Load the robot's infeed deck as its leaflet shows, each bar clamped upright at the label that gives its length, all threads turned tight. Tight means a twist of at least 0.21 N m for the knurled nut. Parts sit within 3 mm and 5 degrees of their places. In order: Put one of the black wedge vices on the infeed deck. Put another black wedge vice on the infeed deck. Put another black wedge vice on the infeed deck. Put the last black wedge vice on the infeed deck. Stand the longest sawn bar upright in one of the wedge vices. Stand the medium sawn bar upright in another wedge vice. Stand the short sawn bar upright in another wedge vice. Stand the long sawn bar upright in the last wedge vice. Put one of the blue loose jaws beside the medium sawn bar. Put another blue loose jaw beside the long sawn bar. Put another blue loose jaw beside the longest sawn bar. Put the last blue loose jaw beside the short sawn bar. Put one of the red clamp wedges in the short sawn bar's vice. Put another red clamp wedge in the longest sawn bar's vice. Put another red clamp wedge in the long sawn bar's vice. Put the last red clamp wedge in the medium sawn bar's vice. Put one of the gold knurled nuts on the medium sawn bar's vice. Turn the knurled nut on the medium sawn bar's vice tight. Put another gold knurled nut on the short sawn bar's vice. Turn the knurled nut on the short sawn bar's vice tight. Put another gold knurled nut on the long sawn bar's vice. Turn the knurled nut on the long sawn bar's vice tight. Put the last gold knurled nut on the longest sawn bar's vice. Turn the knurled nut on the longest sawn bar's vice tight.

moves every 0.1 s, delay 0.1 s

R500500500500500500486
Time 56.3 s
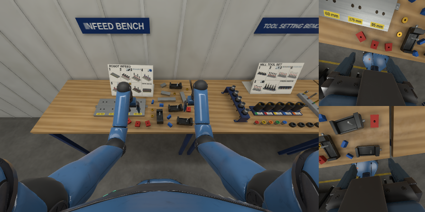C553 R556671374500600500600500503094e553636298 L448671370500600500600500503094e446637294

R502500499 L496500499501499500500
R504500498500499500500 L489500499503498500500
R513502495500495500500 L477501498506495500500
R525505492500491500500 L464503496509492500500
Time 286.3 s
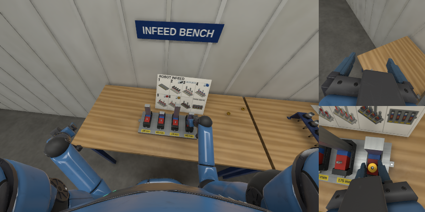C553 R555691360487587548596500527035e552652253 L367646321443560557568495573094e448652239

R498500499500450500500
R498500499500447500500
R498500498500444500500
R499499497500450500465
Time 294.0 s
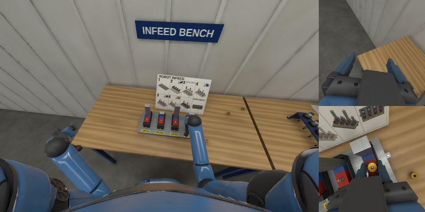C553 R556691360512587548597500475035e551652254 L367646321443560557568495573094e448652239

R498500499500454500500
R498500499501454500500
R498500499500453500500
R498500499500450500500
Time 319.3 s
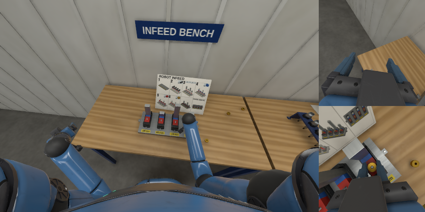C553 R557692360533587536575500433028e550651260 L367646321443560557568495573094e448652239

R500499498501547500500
R500499499501535499500
R500498499501521499500
hold
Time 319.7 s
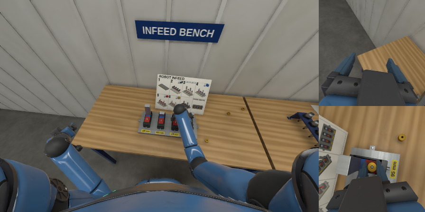C553 R557692359549587507516499401028e545647276 L367646321443560557568495573094e448652239

hold
R500499500500501500500
hold
R500499500500501500510
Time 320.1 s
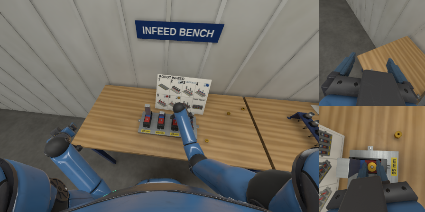C553 R557692359550587504509500400027e545646278 L367646321443560557568495573094e448652239

hold
hold
hold
R500499499500500500500
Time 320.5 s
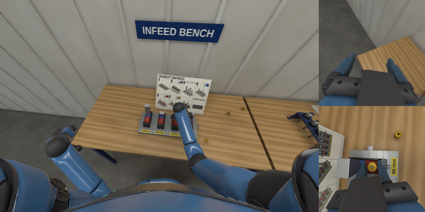C553 R557692359550587504509500400037e545646279 L367646321443560557568495573094e448652239

hold
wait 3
R500500500
R500501500
hold
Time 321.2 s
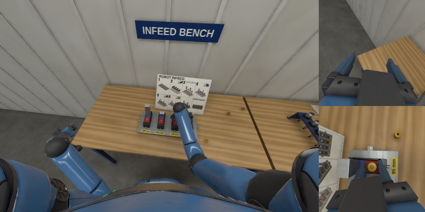C553 R557692359550587504509500400037e545646279 L367646321443560557568495573094e448652239

hold
R499497500
R498493500
R496484500
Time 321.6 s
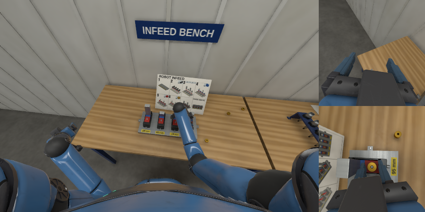C553 R557692359550587504509500400037e545646279 L367646321443560557568495573094e448652239

R494475499
R494472498
R497475495500499500500
R504486489500497500500
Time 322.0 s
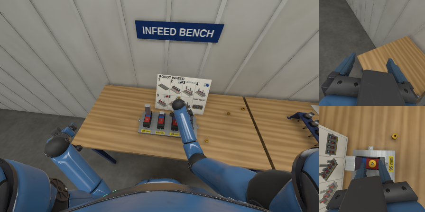C553 R555682358549587504509500400037e544646279 L367646321443560557568495573094e448652239

R512499482500496500515
R521510473499493501500
R528516466499490501500
R532520462500487501500
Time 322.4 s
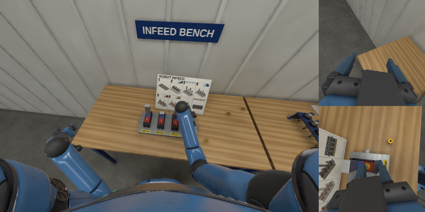C553 R559681351548587508516500401038e547649270 L367646321443560557568495573094e448652239

R533521461500485500500
R531520463501487499500
R527519469501490498500
R521518481500494498500
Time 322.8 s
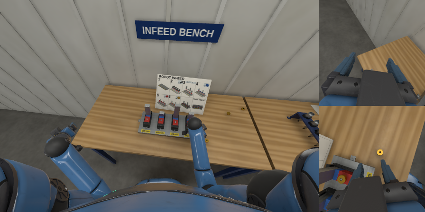C553 R573689335545588517536500407052e552652246 L367646321443560557568495573094e448652239

R515517492500497499500
R509513498
R505507500
R502503501
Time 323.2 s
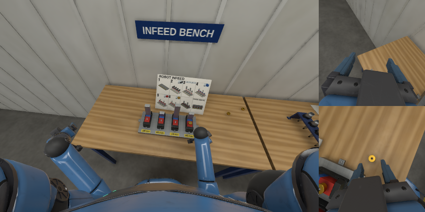C553 R580697329545587520542500409052e551652238 L367646321443560557568495573094e448652239

hold
hold
hold
hold
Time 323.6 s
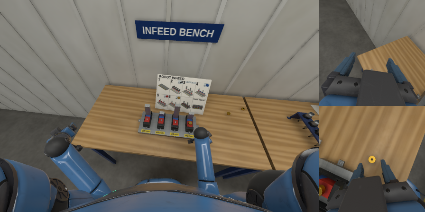C553 R581697329545587520541500409052e551652238 L367646321443560557568495573094e448652239

R502503501500499500500
R505508502
R508514503
R510517504
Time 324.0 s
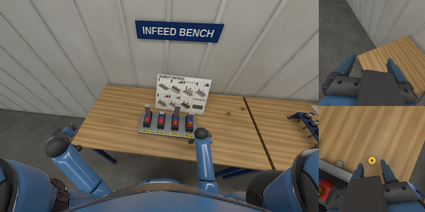C553 R582700330545587521542500409052e551652238 L367646321443560557568495573094e448652239

R510517504
R509515504
R505510503
R503505501
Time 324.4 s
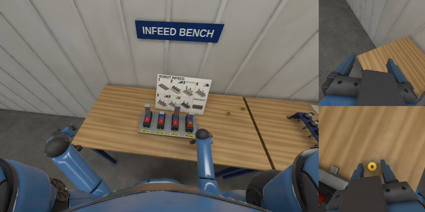C553 R586707332545587521542500409052e551652240 L367646321443560557568495573094e448652239

hold
R500500500
R500500500501500500460
R500500500500500500460
